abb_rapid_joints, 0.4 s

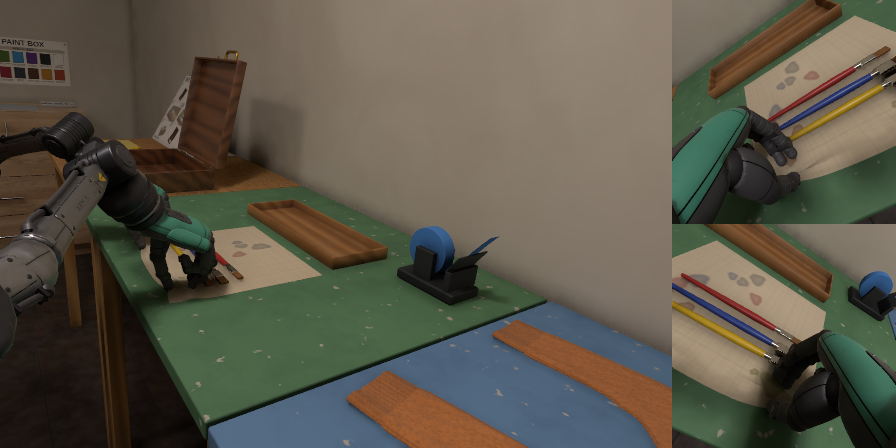R joints 34 47 -54 130 16 -76 68, 429 -86 796, 3 15 -99, 100 2 3, 20, tips 15 26 125, 24 63 125, 6 59 125, -10 40 66, -21 39 60. L joints 24 43 -45 131 12 -78 63, 426 96 796, 4 -15 -99, -100 -1 -4, 13, tips 15 -29 125, 24 -58 126, 6 -57 125, -10 -40 66, -21 -39 60. Torso joints 218. Base. Camera 229 -752 1120, 55 77 -31, 82 -56 8
T_ROB_R: MoveAbsJ [34.2,47.2,-54.3,129.7,16.3,-75.7,68.2], vmax, fine, tool0;
T_ROB_R: g_MoveTo 20.0;
T_ROB_R: Set_thumb [15.1,25.6,125.0];
T_ROB_R: Set_index [23.8,62.6,125.0];
T_ROB_R: Set_middle [6.2,58.6,125.3];
T_ROB_R: Set_ring [-9.5,39.9,66.3];
T_ROB_R: Set_little [-21.4,38.9,59.7];
T_ROB_L: MoveAbsJ [24.3,43.3,-44.7,130.9,12.3,-78.0,62.5], vmax, fine, tool0;
T_ROB_L: g_MoveTo 13.0;
T_ROB_L: Set_thumb [14.8,-29.4,124.9];
T_ROB_L: Set_index [23.9,-57.8,125.6];
T_ROB_L: Set_middle [6.5,-57.0,125.4];
T_ROB_L: Set_ring [-9.8,-40.3,66.1];
T_ROB_L: Set_little [-20.9,-39.5,59.8];
Set_torso [217.7];
Set_base [0.0,0.0,0.0];

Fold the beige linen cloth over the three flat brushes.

T_ROB_R: MoveAbsJ [34.5,46.5,-54.3,128.0,16.1,-74.7,67.7], vmax, fine, tool0;
T_ROB_R: g_MoveTo 4.4;
T_ROB_R: Set_thumb [15.1,34.0,124.6];
T_ROB_R: Set_index [23.8,56.0,126.0];
T_ROB_R: Set_middle [6.2,50.7,125.7];
T_ROB_R: Set_ring [-9.6,39.9,66.4];
T_ROB_R: Set_little [-21.1,39.1,60.1];
T_ROB_L: MoveAbsJ [24.8,42.7,-44.7,129.4,12.3,-77.2,62.0], vmax, fine, tool0;
T_ROB_L: g_MoveTo 0.0;
T_ROB_L: Set_thumb [15.0,-39.3,123.8];
T_ROB_L: Set_index [24.0,-48.1,124.8];
T_ROB_L: Set_middle [6.5,-48.4,125.0];
T_ROB_L: Set_ring [-10.0,-40.4,66.3];
T_ROB_L: Set_little [-20.6,-39.5,59.9];
Set_base [0.1,0.1,0.0];
